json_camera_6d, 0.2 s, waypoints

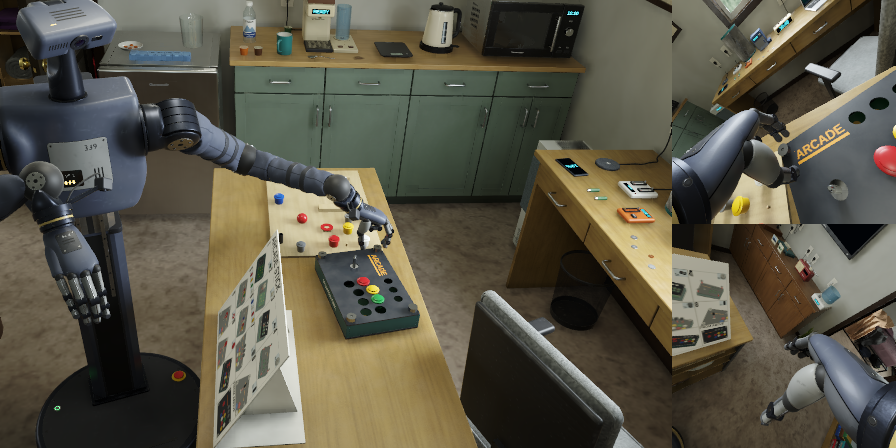R -452 132 1151, -7 83 55, 63 46 -62, 96, tips 15 -12 123, 21 106 124, 4 106 125, -13 107 122, -28 104 102. L 109 57 1801, 1 83 56, -97 15 -21, 48, tips 15 -16 125, 24 -78 125, 6 -78 125, -10 -40 66, -21 -39 59. Base. Camera 1130, 7 -83 -55
{"right": {"position": [-0.452, 0.132, 1.151], "rotation": [0.772, -0.308, 0.556, 0.632, 0.463, -0.622], "gripper": 0.096, "thumb": [0.015, -0.012, 0.123], "index": [0.021, 0.106, 0.124], "middle": [0.004, 0.106, 0.125], "ring": [-0.013, 0.107, 0.122], "little": [-0.028, 0.104, 0.102]}, "left": {"position": [0.109, 0.057, 1.801], "rotation": [0.260, 0.537, -0.802, -0.966, 0.150, -0.213], "gripper": 0.048, "thumb": [0.015, -0.016, 0.125], "index": [0.024, -0.078, 0.125], "middle": [0.006, -0.078, 0.125], "ring": [-0.010, -0.040, 0.066], "little": [-0.021, -0.039, 0.059]}, "base": [0.000, 0.000, 0.000]}

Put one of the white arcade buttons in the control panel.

{"right": {"position": [-0.452, 0.133, 1.151], "rotation": [0.773, -0.307, 0.556, 0.632, 0.463, -0.622], "gripper": 0.096, "thumb": [0.015, -0.012, 0.123], "index": [0.021, 0.106, 0.124], "middle": [0.004, 0.106, 0.125], "ring": [-0.013, 0.107, 0.122], "little": [-0.028, 0.104, 0.102]}, "left": {"position": [0.101, 0.031, 1.844], "rotation": [0.359, 0.532, -0.767, -0.933, 0.179, -0.313], "gripper": 0.048, "thumb": [0.015, -0.015, 0.124], "index": [0.024, -0.078, 0.125], "middle": [0.006, -0.078, 0.125], "ring": [-0.010, -0.040, 0.066], "little": [-0.021, -0.039, 0.059]}, "base": [0.000, 0.000, 0.000]}
